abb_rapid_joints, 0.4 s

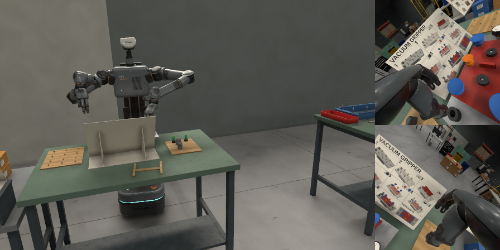R joints 42 50 -19 104 50 -86 27, 651 -253 302, 1 1 -100, 99 17 1, 61, tips 17 8 124, 27 85 125, 6 85 125, -13 40 67. L joints 61 71 -77 121 45 -49 58, 570 131 158, 1 0 -100, -92 38 -1, 50, tips 17 -13 124, 27 -79 124, 6 -80 125, -13 -40 66. Torso joints 708. Base. Camera 2417 167 692, -95 12 -29, 13 99 -4
T_ROB_R: MoveAbsJ [41.9,50.2,-19.2,103.8,49.9,-86.0,26.8], vmax, fine, tool0;
T_ROB_R: g_MoveTo 60.6;
T_ROB_R: Set_thumb [16.6,8.3,123.7];
T_ROB_R: Set_index [27.1,85.4,124.7];
T_ROB_R: Set_middle [5.6,85.3,124.6];
T_ROB_R: Set_ring [-13.1,40.2,66.6];
T_ROB_L: MoveAbsJ [61.2,71.2,-77.3,121.2,45.0,-49.0,58.0], vmax, fine, tool0;
T_ROB_L: g_MoveTo 49.6;
T_ROB_L: Set_thumb [17.4,-13.5,123.6];
T_ROB_L: Set_index [26.5,-79.2,124.1];
T_ROB_L: Set_middle [5.6,-80.0,124.9];
T_ROB_L: Set_ring [-13.1,-40.3,66.3];
Set_torso [708.4];
Set_base [0.0,0.0,0.0];

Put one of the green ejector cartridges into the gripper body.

T_ROB_R: MoveAbsJ [42.0,50.2,-19.2,103.7,49.9,-86.0,26.8], vmax, fine, tool0;
T_ROB_R: g_MoveTo 60.5;
T_ROB_R: Set_thumb [16.6,7.7,123.8];
T_ROB_R: Set_index [27.0,86.0,124.6];
T_ROB_R: Set_middle [5.6,85.7,124.6];
T_ROB_R: Set_ring [-13.3,40.2,66.1];
T_ROB_L: MoveAbsJ [55.1,79.8,-77.8,117.7,47.1,-37.4,50.0], vmax, fine, tool0;
T_ROB_L: g_MoveTo 49.9;
T_ROB_L: Set_thumb [17.3,-12.8,123.6];
T_ROB_L: Set_index [26.9,-79.3,124.2];
T_ROB_L: Set_ring [-13.2,-40.1,66.1];
